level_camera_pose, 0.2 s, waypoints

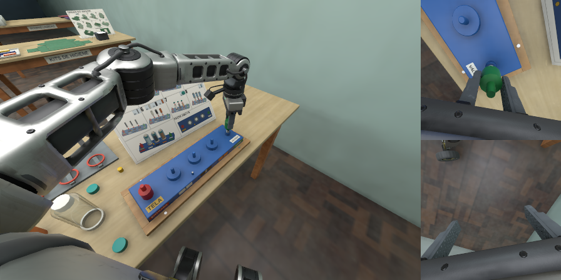R 491 236 89, 0 100 1, 17 -1 99, 110. L 75 364 451, 0 100 0, -10 0 99, 34. Base. Head 15 46. Camera 464, 0 72 70, 100 0 0
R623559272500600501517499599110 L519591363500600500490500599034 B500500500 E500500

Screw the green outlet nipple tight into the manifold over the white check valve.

L518594363500600500490500599024
